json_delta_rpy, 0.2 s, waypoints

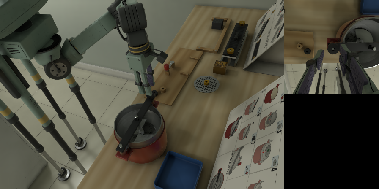R 675 -89 186, 5 -4 -100, -15 -99 3, 37. Base. Camera 912 -608 728, -32 62 -71, 94 30 -16

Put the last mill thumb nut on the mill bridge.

{"arm": {"position": {"x": -7.3, "y": 13.8, "z": 17.0}, "rotation": {"roll": -4.8, "pitch": -4.2, "yaw": 7.0}}, "base": {"forward": 0.1, "left": 0.1, "turn_left": 0.0}}
